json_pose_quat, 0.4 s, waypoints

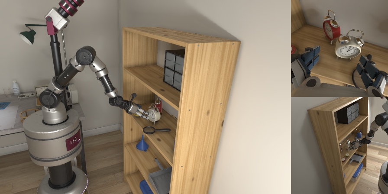R 545 304 944, 53 66 -53, 78 -63 0, 120. Camera 955 -910 1616, -29 87 -40, 94 33 3
{"arm": {"position": [0.545, 0.304, 0.944], "rotation": [0.210, -0.791, -0.375, -0.436], "gripper": 0.120}}

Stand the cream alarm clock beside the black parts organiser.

{"arm": {"position": [0.576, 0.284, 0.962], "rotation": [0.232, -0.767, -0.420, -0.426]}}
